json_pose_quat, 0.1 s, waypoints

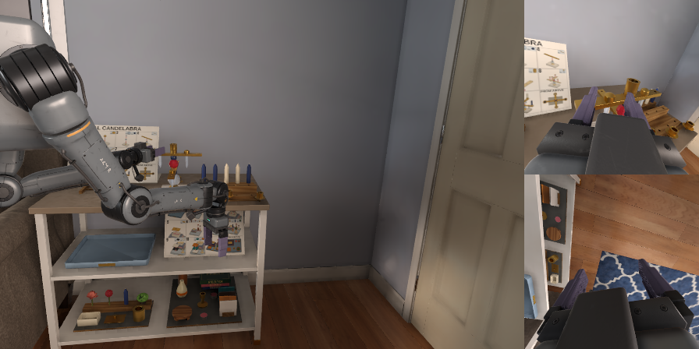R 533 -33 669, 0 0 -100, 0 -100 0, 94. L 473 370 956, 83 55 4, 55 -83 0, 51. Base. Camera -19 -1025 1225, 58 78 -24, 81 -59 5
{"right": {"position": [0.533, -0.033, 0.669], "rotation": [0.000, -1.000, 0.000, 0.000], "gripper": 0.094}, "left": {"position": [0.473, 0.370, 0.956], "rotation": [0.210, -0.665, -0.199, -0.689], "gripper": 0.051}, "base": [0.000, 0.000, 0.000]}

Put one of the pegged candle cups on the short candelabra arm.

{"left": {"position": [0.477, 0.351, 0.973], "rotation": [0.210, -0.662, -0.196, -0.693]}}
